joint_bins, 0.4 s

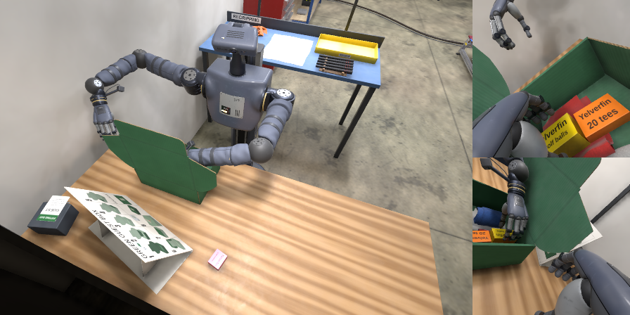R joints 65 102 -62 102 132 -58 -51, 432 -458 191, 15 14 -98, 72 66 21, 64, tips 15 8 124, 21 86 125, 4 86 125, -13 87 122, -28 89 109. L joints 94 3 -107 83 114 -29 -24, 462 -200 67, 0 -17 -99, 1 99 -17, 62, tips 15 -8 125, 21 -85 126, 4 -85 125, -12 -86 122, -28 -88 109. Torso joints 613. Base. Camera 970 329 962, -61 -21 -76, -35 93 2

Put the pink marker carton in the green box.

128 128 128 127 128 128 128 170 128 128 128 128 128 128 128 128 128 128 128 128 128 128 128 143 131 132 135 136 123 134 165 128 128 128 128 128 128 128 128 128 128 128 128 128 128 128 127 128 128 128
